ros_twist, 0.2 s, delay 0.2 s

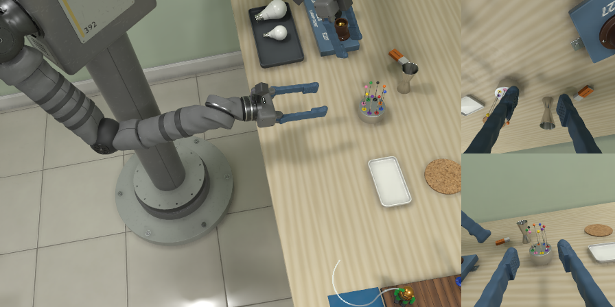R 591 218 133, 59 79 -16, 80 -60 -1, 60. L 549 415 139, 42 3 -91, -9 100 -1, 60. Camera 1006 -392 1129, -41 31 -86, 74 66 -12

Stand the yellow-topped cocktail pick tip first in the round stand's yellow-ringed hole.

finished: true
